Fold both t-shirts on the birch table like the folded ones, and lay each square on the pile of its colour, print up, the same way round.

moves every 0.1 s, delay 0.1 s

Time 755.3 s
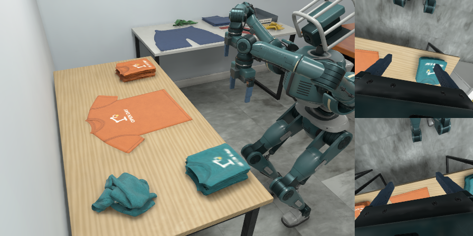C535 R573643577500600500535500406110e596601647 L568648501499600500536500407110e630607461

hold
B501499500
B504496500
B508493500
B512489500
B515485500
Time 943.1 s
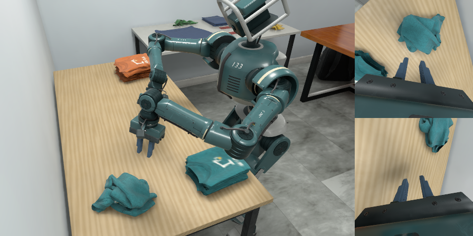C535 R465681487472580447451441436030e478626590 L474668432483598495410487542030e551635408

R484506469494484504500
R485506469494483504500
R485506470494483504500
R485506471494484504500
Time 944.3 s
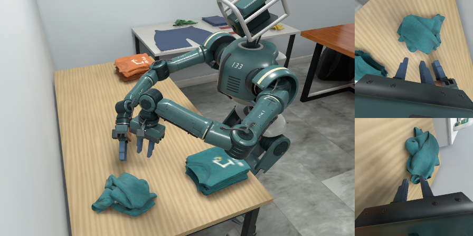C535 R449694449501564423501423436030e482648559 L474668432483599495410487542030e551635408

hold
hold
R500500500
R501499502 L497501500500499500496
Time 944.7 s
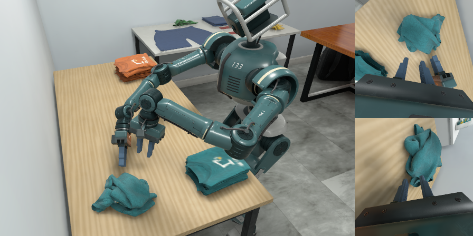C535 R449697446501564423501423436030e484650553 L474668432483598495410487542030e551635408

R504493514 L484505499499493502500
R506487527 L470510498498487505500
R508485532 L464512498498485506500
R510485532 L464512497497484506500
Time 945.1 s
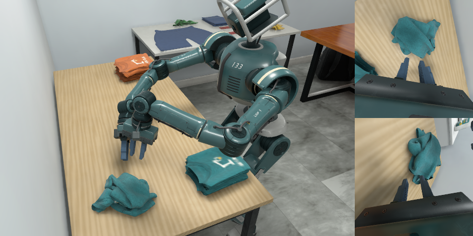C535 R452692455500564423501423436030e480647566 L463672431479597491405483527026e544636413

R511485533 L466512496497484506500
R511485534 L468512497497485506500
R510487535500503500500 L474512497498490505500
R510488536500507500500e500479540 L480514498499494503500
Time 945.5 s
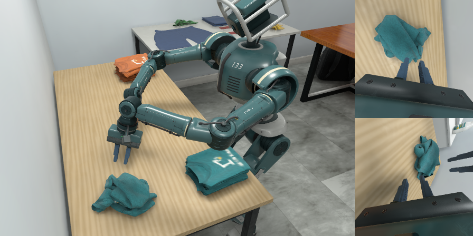C535 R456686471499564423500423436030e478642584 L450677429475595482403476508026e536637422

R511490537500510500500 L485515497
R511491538500512500500 L488514498
R511492539500512499500 L490515497
R510492536500511499500 L491514498
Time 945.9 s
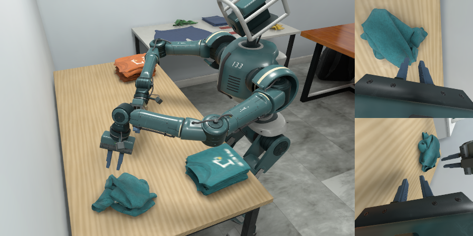C535 R462682487486564425489423437030e480634602 L444684428475595481403475506026e532638427

R506495522500507500500 L495509499
R502498507
hold
hold
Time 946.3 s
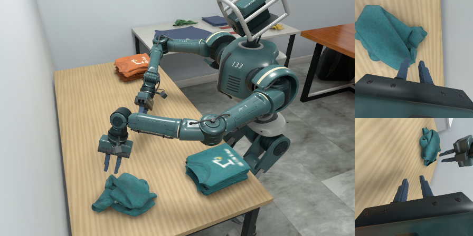C535 R463681493481564426485423438030e482634607 L443686428474595481403475506026e531639428

L510495493505495500506
L520490485510490500500
L524488481511488500500
L524488483511488500500
